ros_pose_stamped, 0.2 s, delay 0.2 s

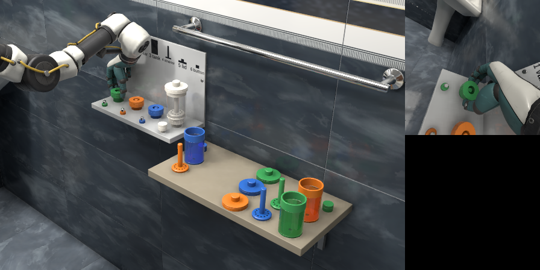R 590 -308 93, 0 0 -100, 50 87 0, 43, tips 15 18 124, 24 76 126, 6 75 126, -9 40 66, -21 39 59. Base. Camera -701 -1249 760, 79 39 -46, 45 -89 2
pose: {position: {x: 0.5900, y: -0.3081, z: 0.0926}, orientation: {x: -0.256, y: -0.967, z: 0.000, w: 0.001}}
gripper: {position: 0.0426}
thumb: {thumb_x: 0.0152, thumb_y: 0.0179, thumb_z: 0.1244}
index: {index_x: 0.0236, index_y: 0.0756, index_z: 0.1256}
middle: {middle_x: 0.0060, middle_y: 0.0754, middle_z: 0.1255}
ring: {ring_x: -0.0095, ring_y: 0.0398, ring_z: 0.0662}
little: {little_x: -0.0212, little_y: 0.0391, little_z: 0.0593}
base: {forward: 0.0000, left: 0.0000, turn_left: 0.000}

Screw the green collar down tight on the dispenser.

pose: {position: {x: 0.5904, y: -0.3074, z: 0.0932}, orientation: {x: -0.307, y: -0.952, z: -0.002, w: 0.002}}
gripper: {position: 0.0248}
thumb: {thumb_x: 0.0157, thumb_y: 0.0312, thumb_z: 0.1221}
index: {index_x: 0.0227, index_y: 0.0689, index_z: 0.1246}
middle: {middle_x: 0.0060, middle_y: 0.0692, middle_z: 0.1236}
ring: {ring_x: -0.0095, ring_y: 0.0397, ring_z: 0.0632}
little: {little_x: -0.0207, little_y: 0.0391, little_z: 0.0563}
